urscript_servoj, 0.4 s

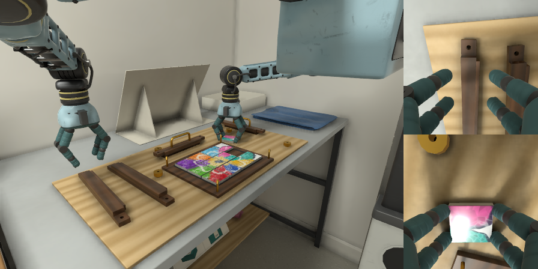R joints 42 43 -68 101 -125 84 34, 426 -180 23, 0 0 -100, -95 -32 0, 45, tips 19 -30 131, 19 31 131, -19 31 131, -19 -30 131. L joints 82 52 -103 86 -94 70 -60, 509 300 84, 0 0 -100, -8 -100 0, 40, tips 19 28 131, 19 -28 131, -19 -28 131, -19 28 131. Torso joints 759. Base. Camera -76 490 332, 65 -68 -34, -72 -69 -1
servoj([0.7353, 0.7556, -1.1818, 1.7616, -2.1838, 1.4618, 0.5964]) # right
rq_move(153) # right
set_thumb([0.019, -0.030, 0.131]) # right
set_index([0.019, 0.031, 0.131]) # right
set_middle([-0.019, 0.031, 0.131]) # right
set_ring([-0.019, -0.030, 0.131]) # right
servoj([1.4228, 0.9156, -1.8037, 1.4960, -1.6457, 1.2154, -1.0489]) # left
rq_move(164) # left
set_thumb([0.019, 0.028, 0.131]) # left
set_index([0.019, -0.028, 0.131]) # left
set_middle([-0.019, -0.028, 0.131]) # left
set_ring([-0.019, 0.028, 0.131]) # left
set_torso([0.759])
set_base([0.000, 0.000, 0.0000])

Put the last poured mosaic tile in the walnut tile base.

servoj([0.7848, 0.7894, -1.1621, 1.8824, -2.1298, 1.5534, 0.5626]) # right
rq_move(188) # right
set_thumb([0.019, -0.018, 0.128]) # right
set_index([0.019, 0.010, 0.126]) # right
set_middle([-0.019, 0.011, 0.126]) # right
set_ring([-0.019, -0.011, 0.126]) # right
servoj([1.4235, 0.9176, -1.8038, 1.4993, -1.6465, 1.2154, -1.0476]) # left
rq_move(165) # left
set_thumb([0.019, 0.029, 0.131]) # left
set_middle([-0.019, -0.029, 0.132]) # left
set_ring([-0.019, 0.028, 0.132]) # left
